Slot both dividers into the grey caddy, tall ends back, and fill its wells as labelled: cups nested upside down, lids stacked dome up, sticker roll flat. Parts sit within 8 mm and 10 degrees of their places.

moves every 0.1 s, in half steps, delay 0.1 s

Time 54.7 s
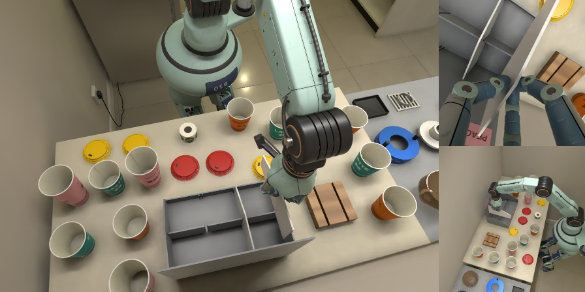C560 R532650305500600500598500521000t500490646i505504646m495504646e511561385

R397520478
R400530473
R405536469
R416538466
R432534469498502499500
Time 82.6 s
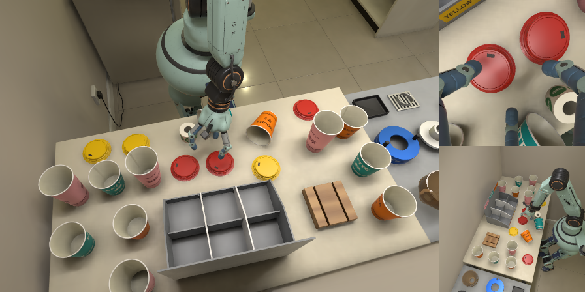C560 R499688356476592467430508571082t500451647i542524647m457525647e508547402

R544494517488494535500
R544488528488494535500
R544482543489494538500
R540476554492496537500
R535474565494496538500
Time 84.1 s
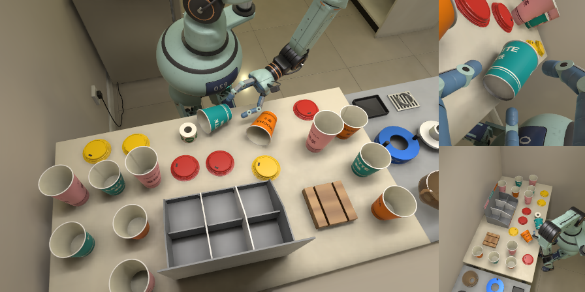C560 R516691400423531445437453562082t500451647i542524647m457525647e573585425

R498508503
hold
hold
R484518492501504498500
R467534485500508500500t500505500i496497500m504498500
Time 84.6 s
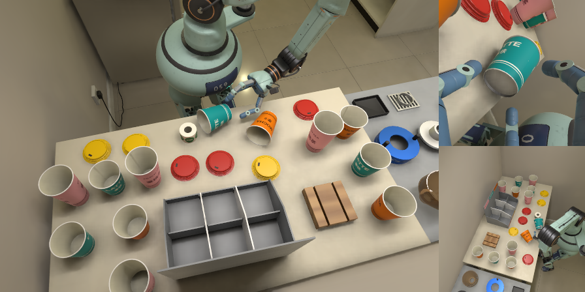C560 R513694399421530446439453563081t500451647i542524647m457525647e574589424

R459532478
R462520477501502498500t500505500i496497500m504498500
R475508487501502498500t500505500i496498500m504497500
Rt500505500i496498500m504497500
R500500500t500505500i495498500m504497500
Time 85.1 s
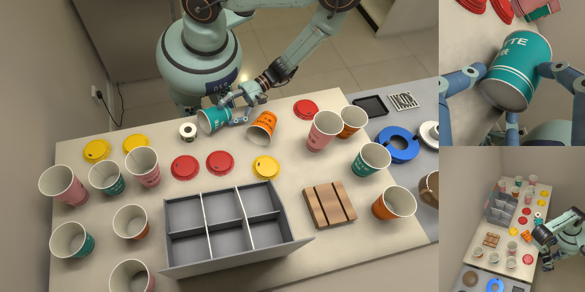C560 R506698395420530448440453565068t500459647i536521647m463521647e573595415

Rt500501500i495498500m501500500
Rt500502499i498499499m502499499
Rt500506499i495496499m507496499
Rt500510498i491494498m512493498
Rt500510498i489493497m513493497
R500496500i489494497m511493497
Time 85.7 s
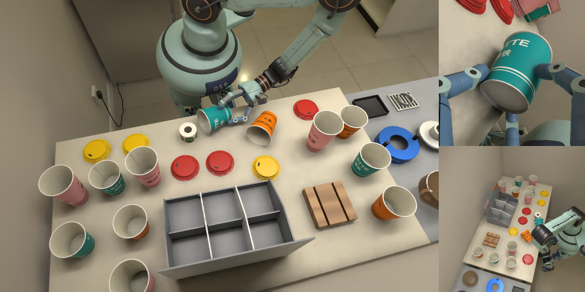C560 R506698395420530448440453565063t500461647i535520646m465521647e573595415

R499476497t500507498i490495498m509493498
R500454496499502497500i492496498m507494498
R498450487496510491500i495497499
R498458476494518487500i498499500m505494499
R500464465491524483500t500505499i499499500
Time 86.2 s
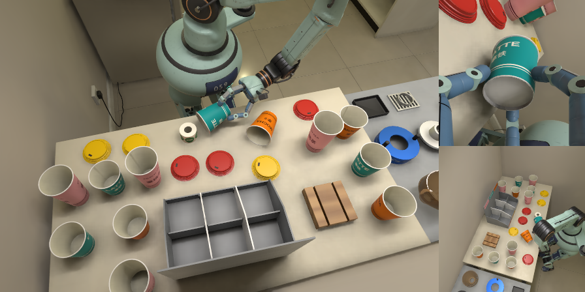C560 R506688393418533453442458570058t500463646i530518646m467520646e565581413

R502466457491526480500m504494499
R501468452490526478500
R501470447488526477500
R503474444490526478500
R505476440490526478500t500504499i499499500m504495499
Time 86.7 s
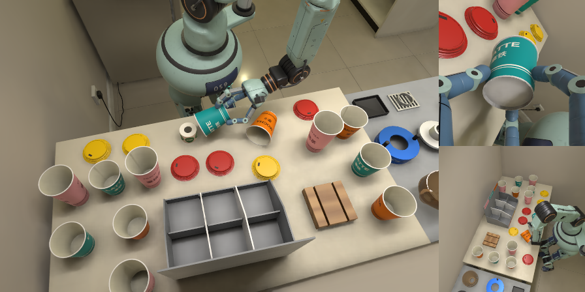C560 R506681381417546469454474585058t500463646i530518646m466519646e546564404

R504474439488526477500
R505474438488526477500
R503476437488526477500
R504476435488526477500t500507499i497498499m506494498
R501476436488526477500
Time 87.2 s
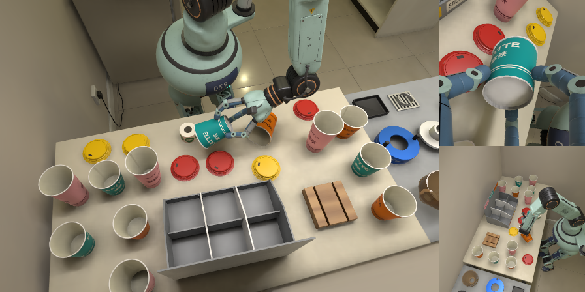C560 R507674364423561484473492596057t500463646i530518646m467519646e531556401

R501476436488524477500
R501478433488524477500
R501476433488524477500
R501476433487524476500
R500478434487524476500
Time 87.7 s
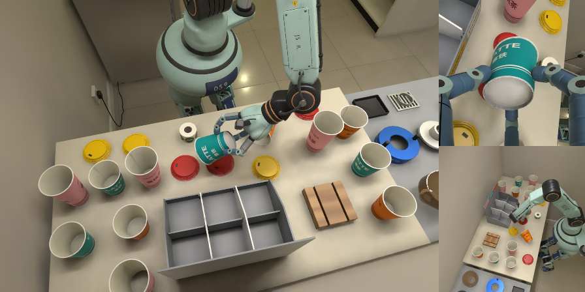C560 R508668347435576494497506600056t500464646i530518646m467519646e521553399

R499478436487524476500i499498500m505494499
R500476434487524476500
R498476433487524476500
R498478433488524474500
R497480435488524474500
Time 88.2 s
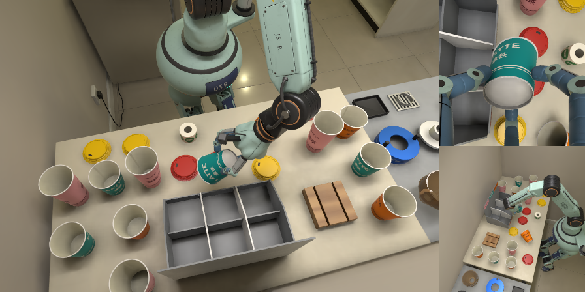C560 R508662329453588496522516596056t500464646i530517646m468518646e514553395

R497480435488524474500
R499480436487524476500
R499480436487524476500
R499482436486524473500
R500484434486522473500
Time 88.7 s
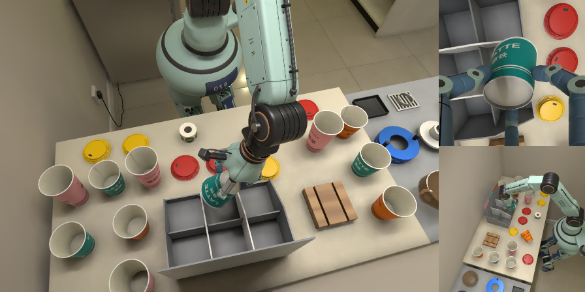C560 R508657311474596494548518586056t500464646i530517646m468518646e508556390

R501488436488522474500
R502490438488522474500
R504494439488522474500
R505496445489522475500
R506498455491518480500
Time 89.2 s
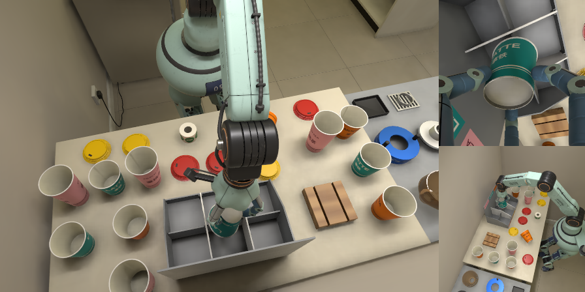C560 R508654294496599486568513572056t500464646i530517646m468518646e504561383

R503500467492512486500
R503500483495506492500
R501500494498502496500
hold
hold
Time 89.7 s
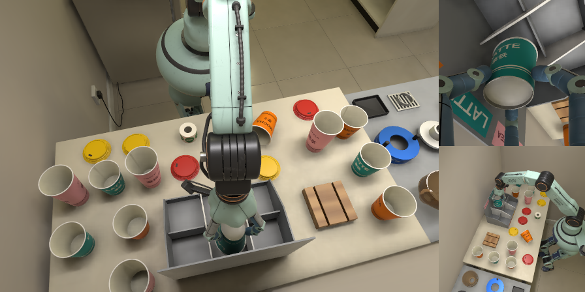C560 R509654288504598481575509566056t500464646i530517646m468518646e502563381

R500504488507500500500
R499510478515498498500
R497530482
R497548493
R499564502
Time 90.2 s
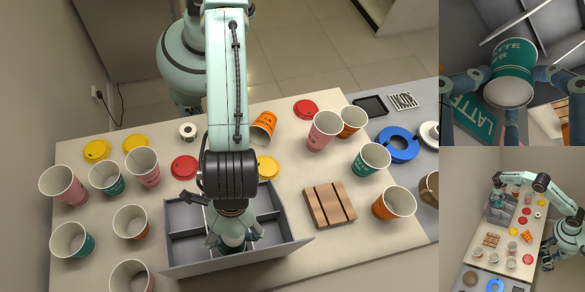C560 R509658285505599488574504567056t500464646i530517646m468518646e502570375

R501578503i499497500
R500580500
R500572500
R502558501500500500500
R502542501t500504499i499498499m503496499
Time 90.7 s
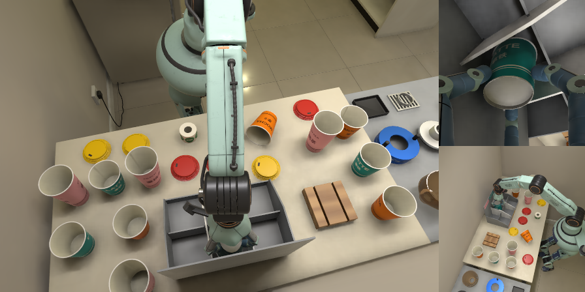C560 R509678285505599488574504567055t500464646i531517646m468518646e502578370

R500522500t500501500i500499500m501499500
Rt500499500i501501500m499501500
Rt500497500i503502500m497502500
Rt500495500i505503500m495502500
Rt500494500i506504500m495503500
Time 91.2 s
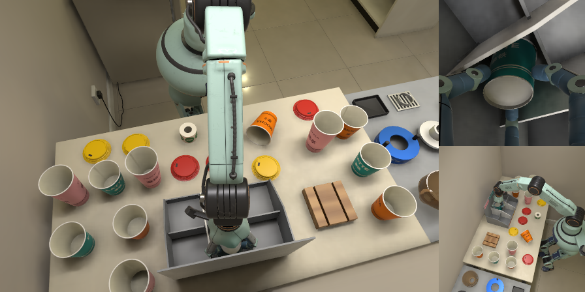C560 R509682285505599488574504567060t500461646i533518646m466519646e502579369

Rt500496500m497502500
hold
hold
hold
Rm498502500
hold
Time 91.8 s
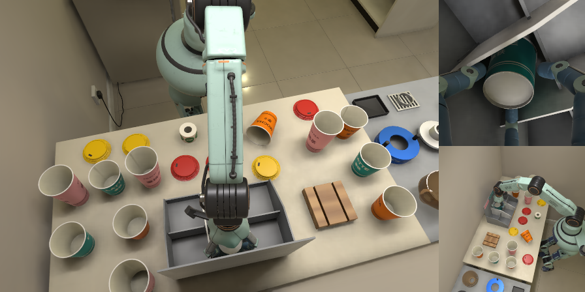C560 R509682285505599488574504567070t500457646i538521646m463521646e502579369

hold
Rm499502501
R500488500
R502464501m499502501
R506450510500500504500t500494500i505503500m495503500
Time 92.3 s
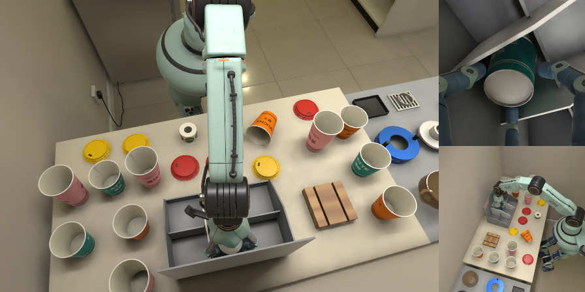C560 R509678285505599488574504567071t500457646i538521646m462523647e502577370

R514454527497500512500m496502499
R530464551495500520500
R544472575493500528500
R551482591490498532500
R550490600488496532500
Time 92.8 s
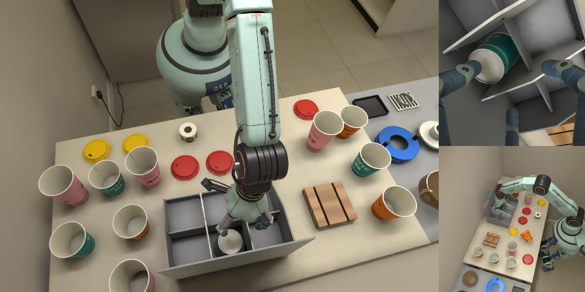C560 R518669300486597482572522566081t500451646i542524646m458525646e511562384

R547494600489496531500
R546498602488496528500
R544502601489496526500
R542504602488496523500
R539504602487494522500
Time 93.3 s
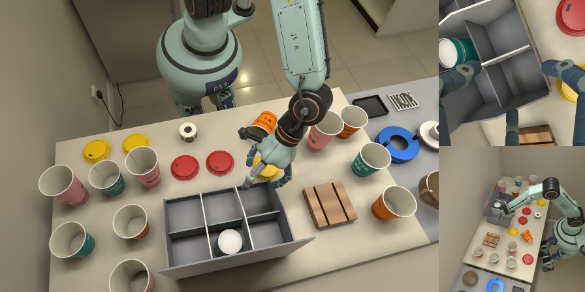C560 R530669327463588470560547565082t500451646i542524646m458525646e522552400

R536506603484494523500
R533510604482492522500
R532512603482492519500
R529516604480492518500
R527518607477490519500
